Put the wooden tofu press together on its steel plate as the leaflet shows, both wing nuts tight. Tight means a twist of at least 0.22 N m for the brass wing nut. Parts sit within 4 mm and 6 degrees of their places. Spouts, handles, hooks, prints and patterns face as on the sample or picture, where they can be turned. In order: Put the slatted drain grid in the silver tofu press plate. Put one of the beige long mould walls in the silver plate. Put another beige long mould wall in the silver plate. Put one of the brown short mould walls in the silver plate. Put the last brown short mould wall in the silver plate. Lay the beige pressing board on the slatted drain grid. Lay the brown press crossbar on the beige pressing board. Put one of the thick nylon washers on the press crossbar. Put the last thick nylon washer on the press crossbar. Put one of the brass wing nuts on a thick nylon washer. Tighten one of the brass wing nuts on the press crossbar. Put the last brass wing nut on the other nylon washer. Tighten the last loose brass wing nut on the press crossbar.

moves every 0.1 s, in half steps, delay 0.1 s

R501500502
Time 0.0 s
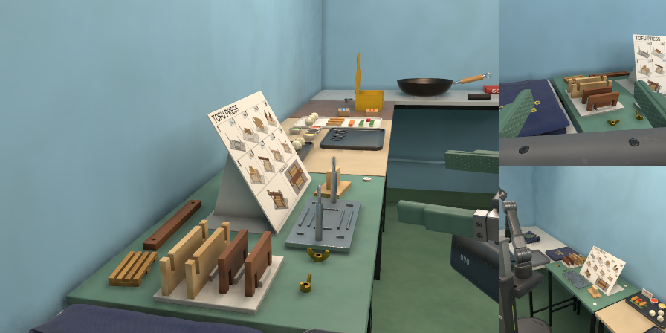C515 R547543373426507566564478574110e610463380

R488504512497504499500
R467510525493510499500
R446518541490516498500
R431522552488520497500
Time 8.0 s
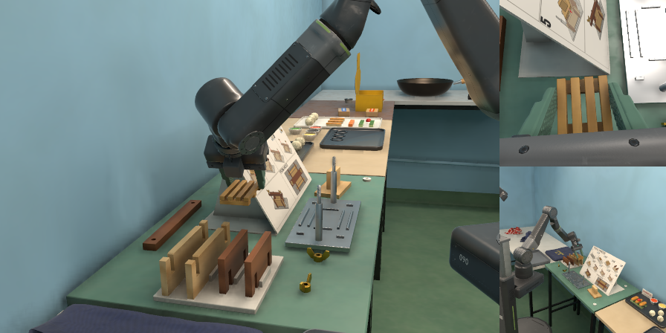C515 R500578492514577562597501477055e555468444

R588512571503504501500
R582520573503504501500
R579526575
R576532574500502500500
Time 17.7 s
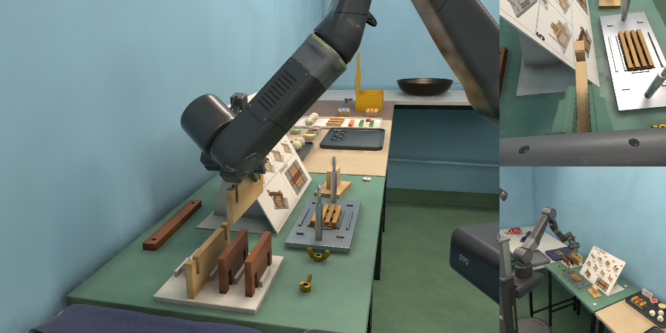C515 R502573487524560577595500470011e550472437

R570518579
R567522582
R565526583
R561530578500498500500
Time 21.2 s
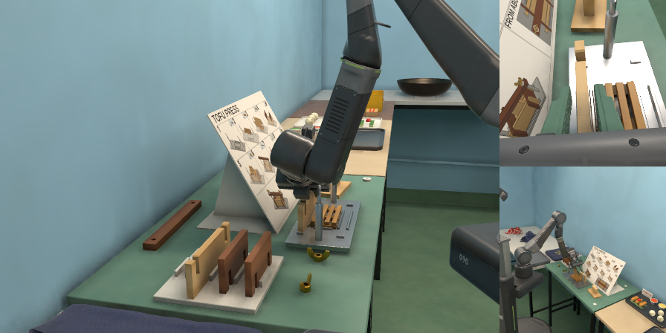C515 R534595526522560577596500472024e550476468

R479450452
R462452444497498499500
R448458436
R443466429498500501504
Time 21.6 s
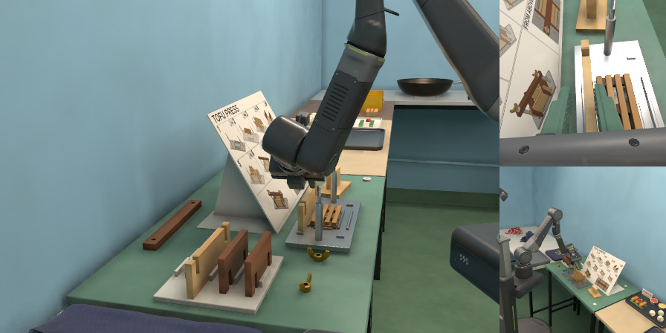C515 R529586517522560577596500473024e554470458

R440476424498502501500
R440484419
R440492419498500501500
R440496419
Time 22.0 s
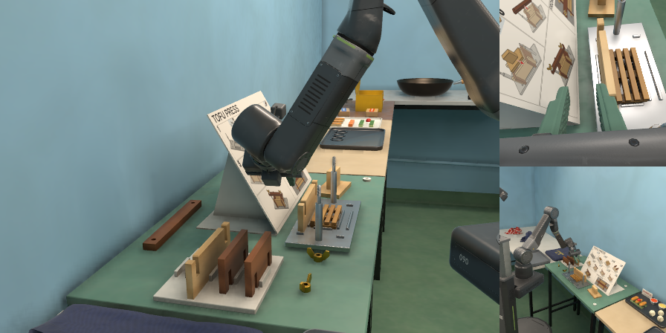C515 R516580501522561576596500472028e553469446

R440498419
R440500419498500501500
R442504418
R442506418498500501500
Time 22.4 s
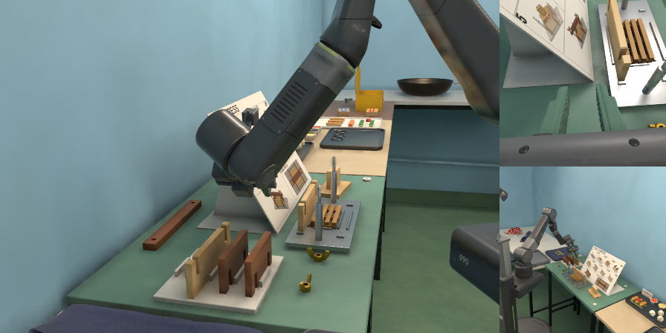C515 R502580483522562575596500473028e548474435

R443508420
R445510424498500501500
R450512430
R456514441499500503500
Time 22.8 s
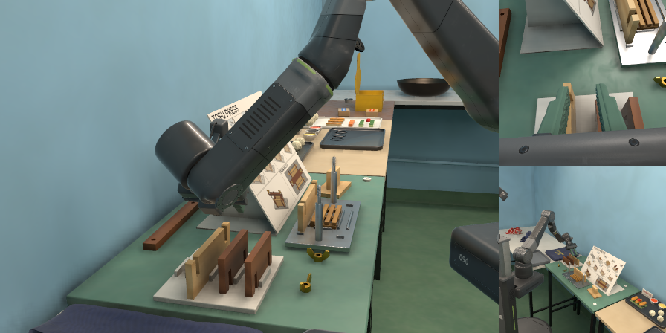C515 R489582466521563575596500472028e543482425

R468522462
R480526478498500501500
R490518491
hold
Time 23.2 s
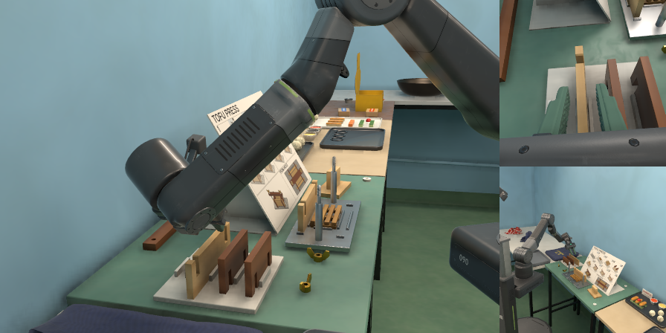C515 R482587456521564574596500472028e539490419

hold
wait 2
R503500501
R502500504
hold
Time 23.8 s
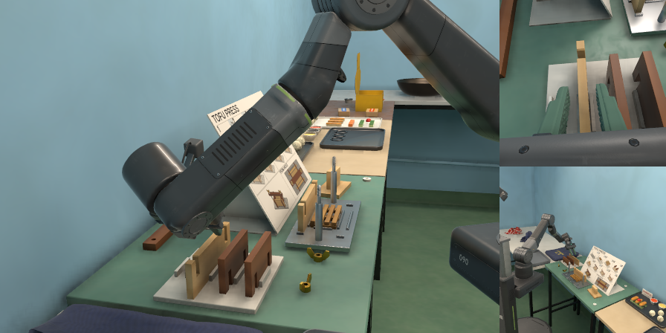C515 R481588456521564574596500472028e538491419

hold
hold
R505508507
R506516513500502500500
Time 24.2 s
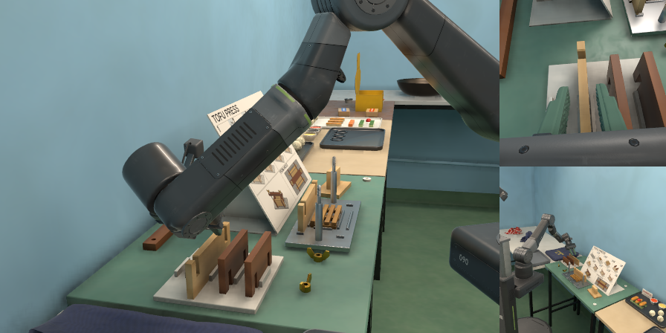C515 R481588456521564574596500472028e538491419

R506524519
R507526521
R508524518
R506518515
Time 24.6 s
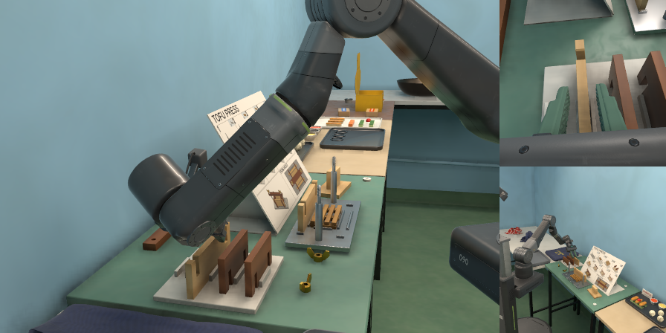C515 R482593460522564574596500471028e536493421

R505512511
R503508507
hold
hold
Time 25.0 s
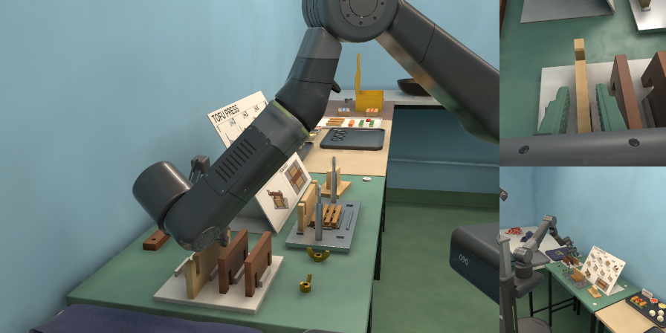C515 R483596462522564574596500471028e535495422

R503498501500500500472
hold
R502498499
hold
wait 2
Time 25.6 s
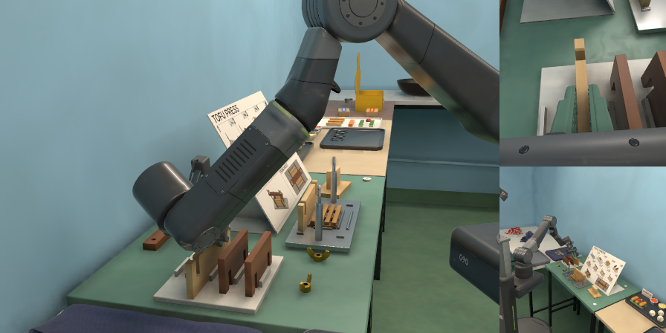C515 R483596462522564574596500471012e535495422

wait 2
R503482501
R503464501
R509448505
R517442510
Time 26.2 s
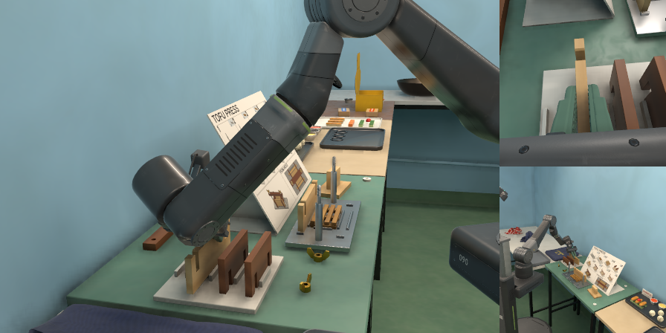C515 R483593462522564574596500471011e537492422

R536434521
R553430531500498500500
R568432540
R578440542
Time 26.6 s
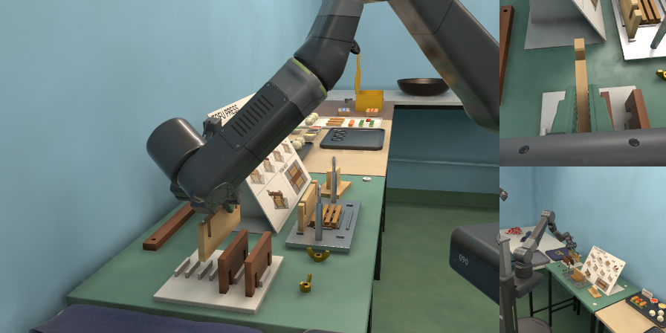C515 R490579467521564574596500472011e545480426

R581448545
R584454546499498498500
R586460547
R589464548501498497500
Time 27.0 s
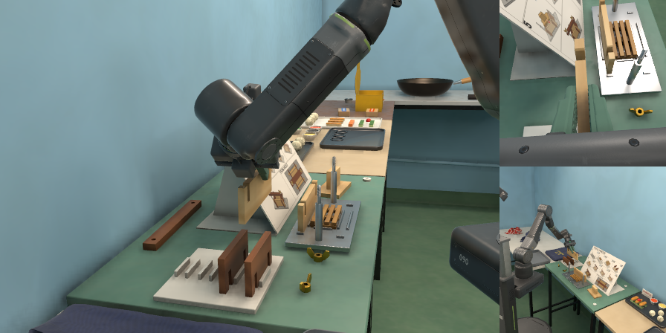C515 R507568476521564574596500473011e559465432

R590470550
R591476552
R590484555
R588494557
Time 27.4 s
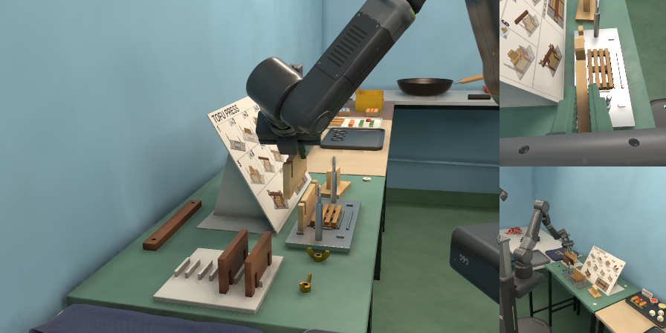C515 R526561488520564574597499474011e573455438

R584512561501500497500
R575528566
R561546565
R548560564501502502500
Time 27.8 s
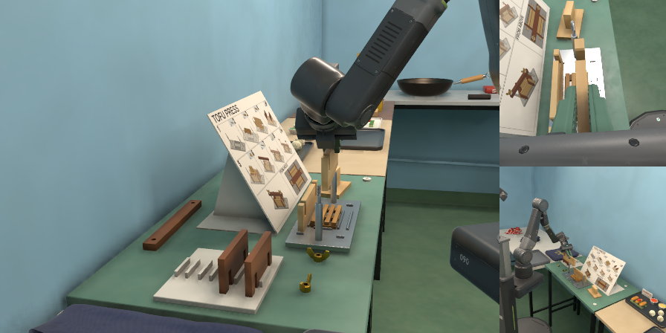C515 R544564501521563574597498474011e580451446

R537568560
R529570555499502503500
R521566543
R514560533
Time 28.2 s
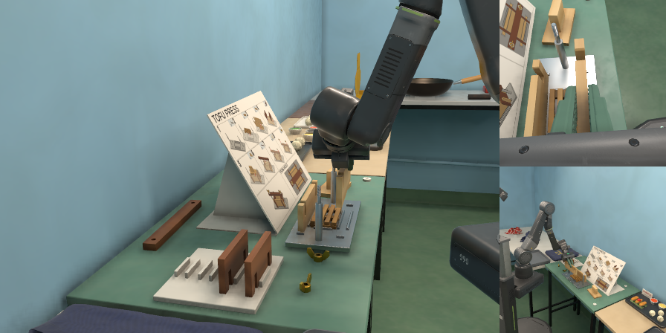C515 R552578514522564574596499473011e571457458

R510552522501500502500
R506544513
R502524504
R502506499
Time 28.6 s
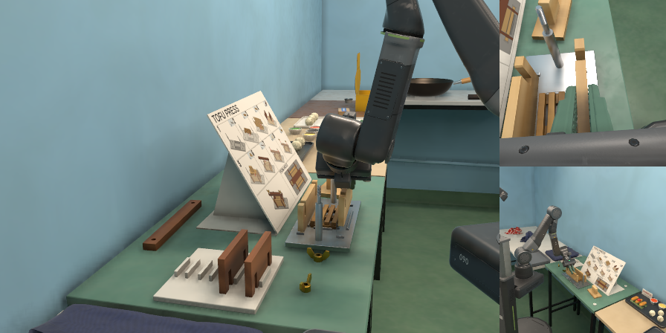C515 R554590520521564574596500473011e562465467

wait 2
R502498499
hold
R502500499
R502502499
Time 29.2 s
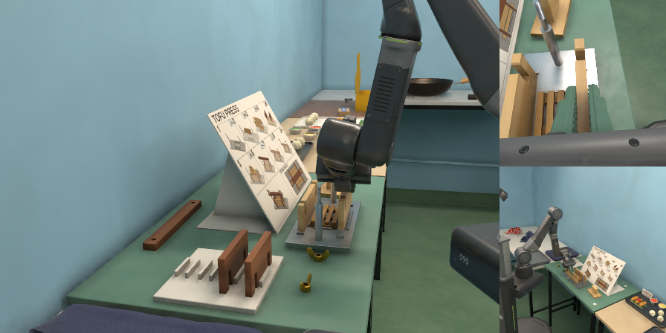C515 R554591520521564574596500473011e561466468

R501506497
R501508497
R502510499
R502510499
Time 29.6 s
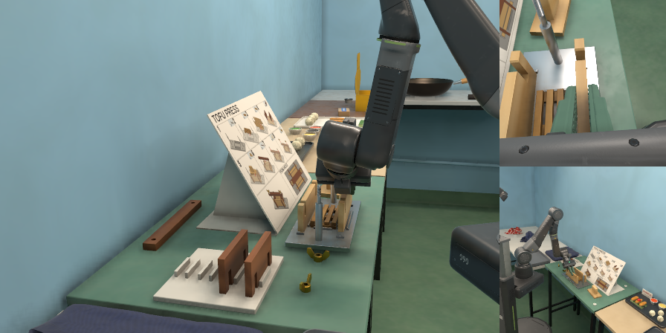C515 R554593520521564574596500473011e560467469

R502510499
R501510497
hold
R502498499500500500500
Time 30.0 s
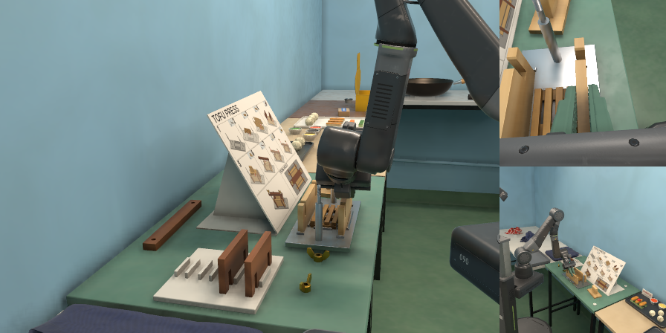C515 R554594520521563575596500473011e558469469

R502500499498500501500
hold
hold
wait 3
R502496499496502502500
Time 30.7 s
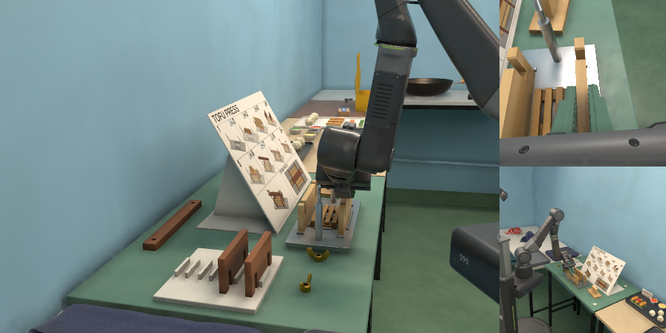C515 R554594520521563575596500473011e558469469

R501492497495502502500
R501490497495500502500
R501498497
R501508497
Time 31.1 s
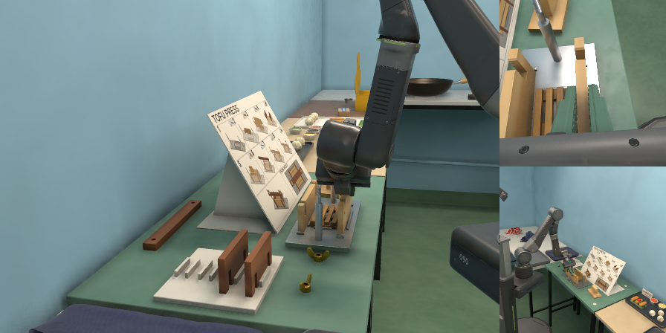C515 R554593520521566572596500472011e560467469

R501510497
R502510499
hold
R502498499
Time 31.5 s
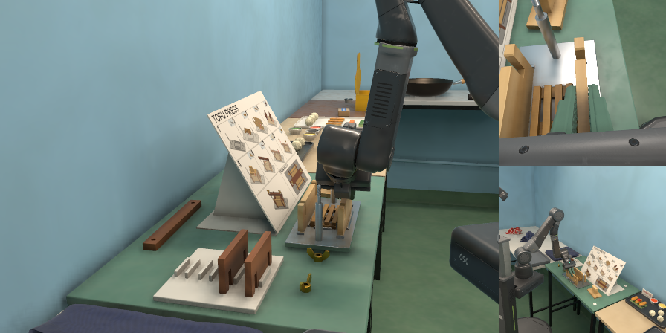C515 R554595520521566573596500472011e559469470

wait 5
R501498497500500500513
hold
hold
R502500499
hold
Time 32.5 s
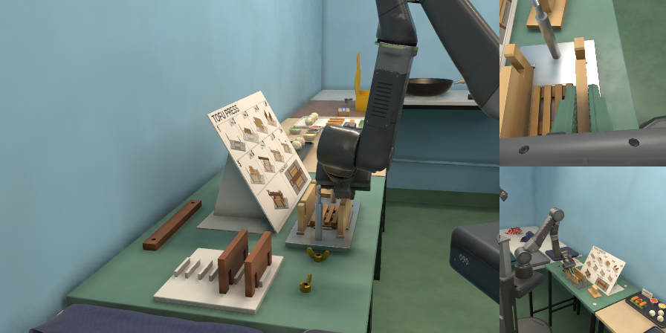C515 R554595520521566572596500472019e559468470

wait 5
R501498497
hold
hold
R502496495
R497476484
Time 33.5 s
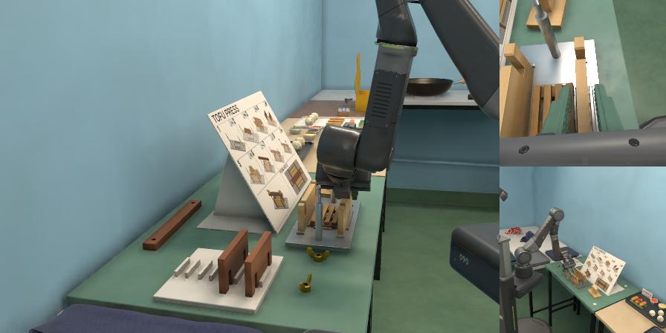C515 R554595520521566572596500472024e559468470

R492456471496500500500
R484448459486502502500
R477452453475504507500
R473458453469504509500
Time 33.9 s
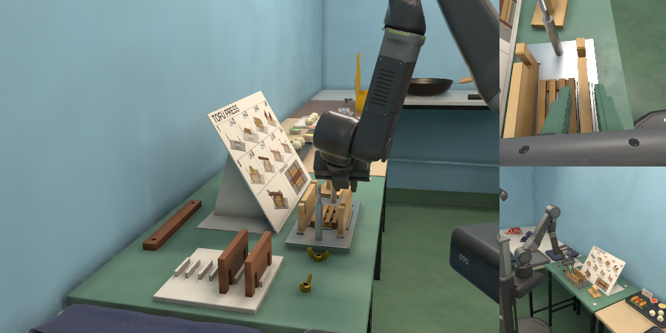C515 R552588514521569569596499472024e565461462

R469466455466504508500
R466470454465504509500
R466472454464502512504
R468474453464502512500
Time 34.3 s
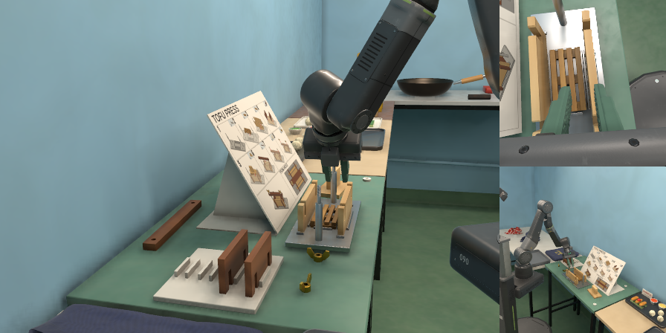C515 R545580505517585549595498469024e578453454

R468476453463502510500
R466480452463502510500
R464484453462500512500
R466490452462500512500
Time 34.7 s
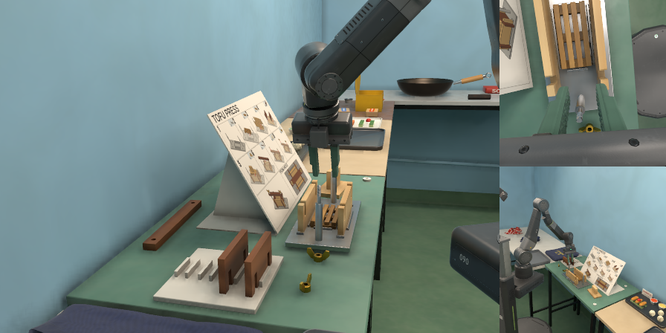C515 R536575493509597521595498469028e586449453

R465496454464500512500
R463500455463500510500
R463504455463500510500
R463508455464500512500
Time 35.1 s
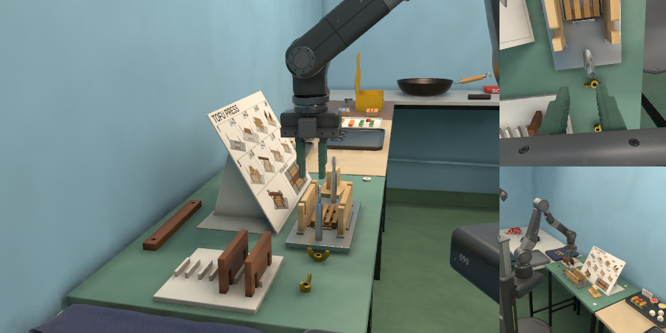C515 R529574484501600497595498470028e585449454

R464512457462500512500
R465514456462500512500
R464514457464500512500
R465514456464500512500
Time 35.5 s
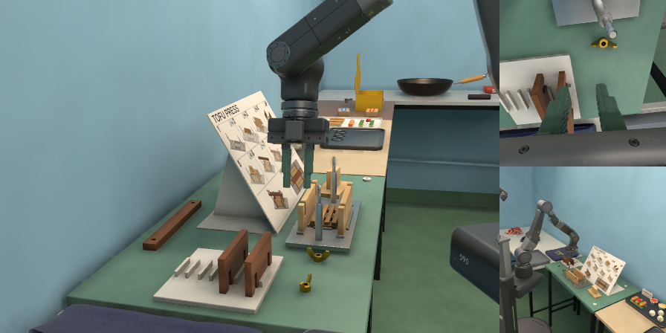C515 R521576475493595469596498470028e579453459

R466514458464500512500
R466516458464500512500
R466518458462500512500
R469518459463500514500
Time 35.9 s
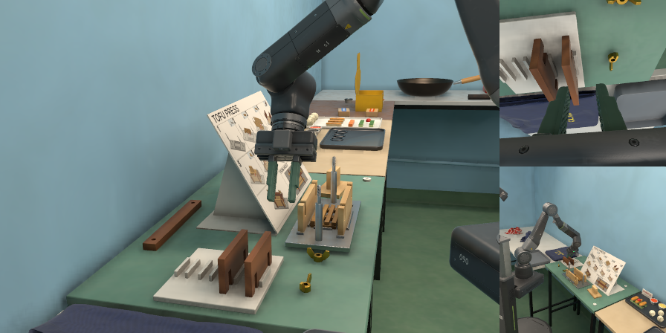C515 R513580466486582445596498471028e571459465

R471522458464500513500
R477526458472500510500
R482530460479500507500
R491518474489500505500
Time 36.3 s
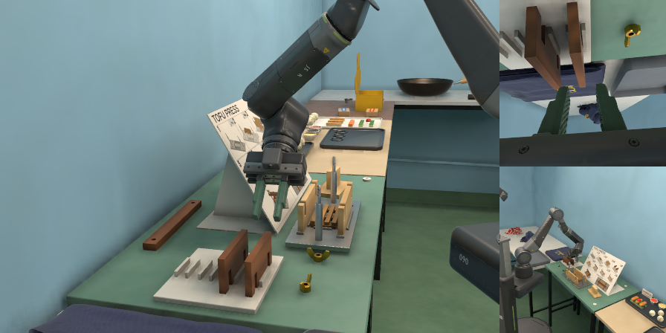C515 R506585457479564426596499472028e561468472

hold
R504498498
hold
hold
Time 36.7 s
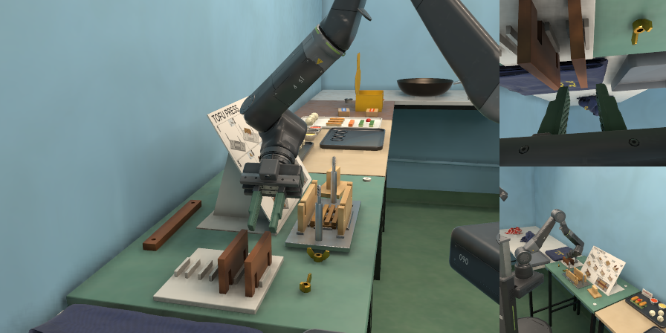C515 R504588454478560423596500472028e557471473

hold
R500508491
R497520484500502500500
R494528476
R495530474
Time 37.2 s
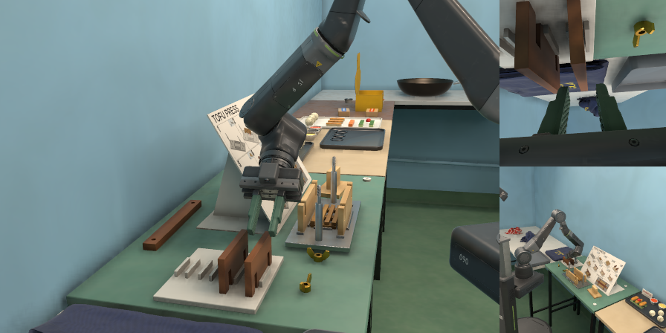C515 R504590452477560423596500471028e556472472

R496526476
R498522481
R499514487
R499508492
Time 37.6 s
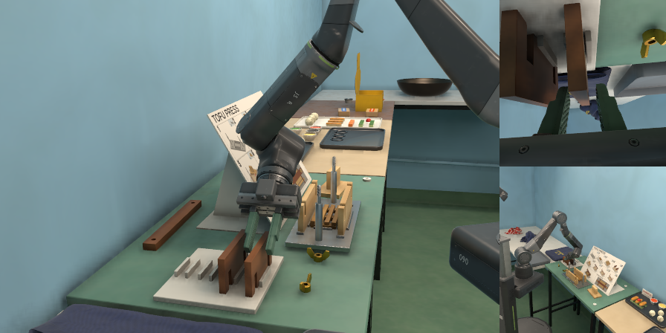C515 R502596448477560423596500471028e552476471

hold
hold
R504498498501500502472
hold
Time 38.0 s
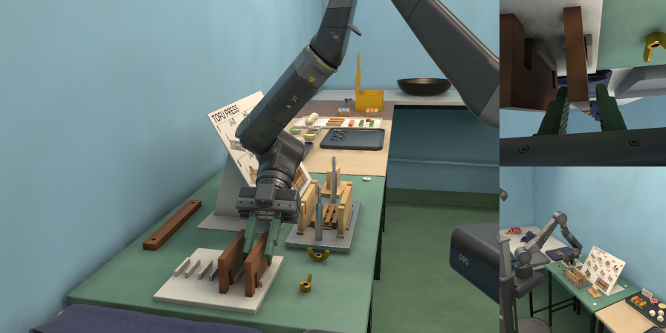C515 R502597447477560424596500471028e551477471

R501498497500500500500
hold
hold
hold
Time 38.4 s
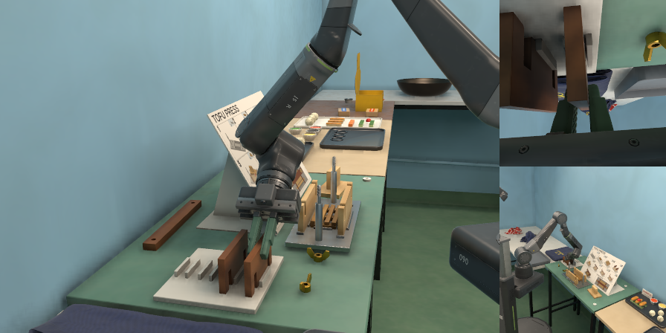C515 R502597447477560424596500471011e551476471

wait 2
R504482498
R504464500
R503448503504506498500
R502444510505514498500
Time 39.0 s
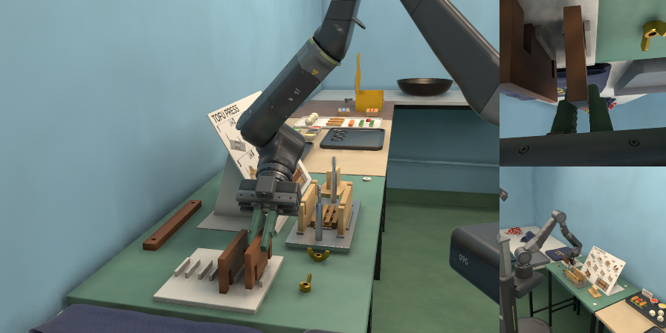C515 R502592447477561424596500471011e553474470

R505448517509524496500
R508456523513530494500
R509460526515534494500
R510464528515534494500
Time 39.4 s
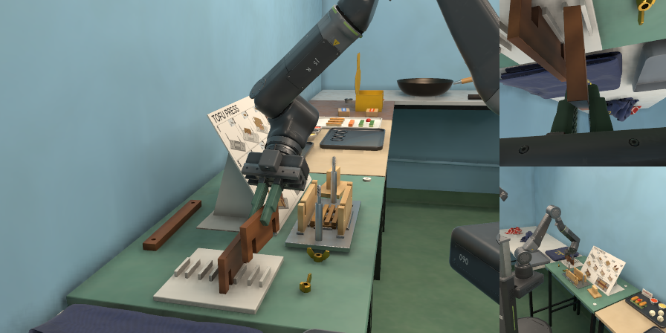C515 R503582451465567434588500453011e564463466

R511468530515534494500
R512470532515536494500
R515470535515536495500
R517472534514534496500
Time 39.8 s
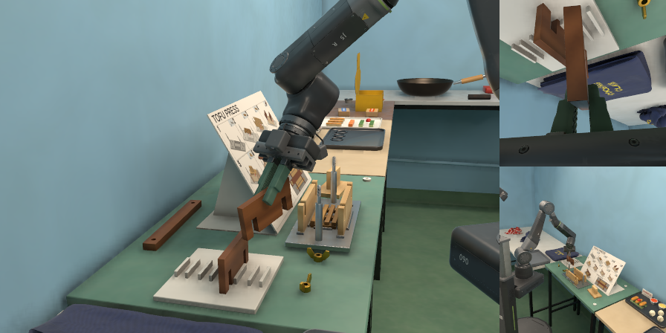C515 R505575458454575453573502431011e577454461

R518472536514534496500
R519474538514536498500
R521474539513536501500
R522476541512536501500
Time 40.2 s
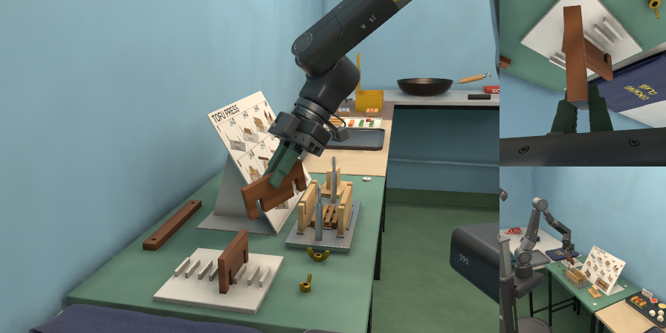C515 R510569468445580477549510414011e592447454

R525478542512536501500
R528482544511538504500
R529484546510538507500
R530486548510536509500
